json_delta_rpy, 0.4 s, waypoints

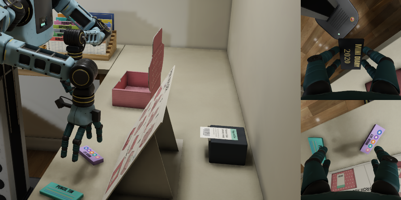R 388 -532 83, -6 1 -100, 35 94 -1, 109, tips 19 -63 131, 19 63 132, -19 62 131, -19 -63 131. L 225 15 38, 0 0 -100, 70 72 0, 51, tips 19 34 131, 19 -33 131, -19 -33 131, -19 34 131. Base. Camera 658 -1532 655, -7 92 -39, 100 9 3

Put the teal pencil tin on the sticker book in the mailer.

{"right": {"position": {"x": -25.6, "y": -128.1, "z": -8.3}, "rotation": {"roll": -0.5, "pitch": -3.3, "yaw": -3.3}, "index": {"index_x": 0.0, "index_y": -0.1, "index_z": 0.1}, "middle": {"middle_x": 0.0, "middle_y": 0.8, "middle_z": -0.1}, "ring": {"ring_x": 0.0, "ring_y": 0.3, "ring_z": 0.2}}, "left": {"position": {"x": 0.2, "y": 0.2, "z": 0.0}, "grip": 0.32, "thumb": {"thumb_x": 0.0, "thumb_y": -12.0, "thumb_z": -1.7}, "index": {"index_x": 0.0, "index_y": 17.2, "index_z": -3.4}, "middle": {"middle_x": 0.0, "middle_y": 14.3, "middle_z": -2.2}, "ring": {"ring_x": 0.0, "ring_y": -13.5, "ring_z": -2.2}}, "base": {"forward": -0.1, "left": -0.1, "turn_left": 0.0}}
